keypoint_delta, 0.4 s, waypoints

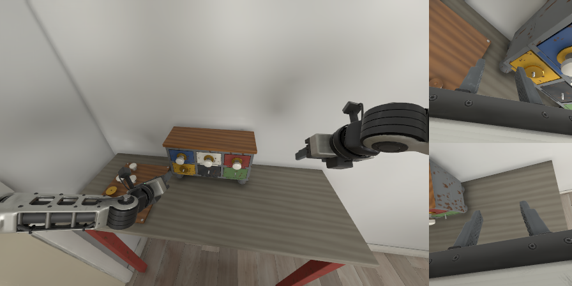R 282 292 306, 7 83 56, 99 0 -11, 62. L -199 448 358, 10 47 87, 92 -38 10, 50. Base. Camera 527, 0 62 79, 100 0 0

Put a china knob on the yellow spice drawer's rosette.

R500501498500498504500498504 L445458547478580455504577412 B500500500
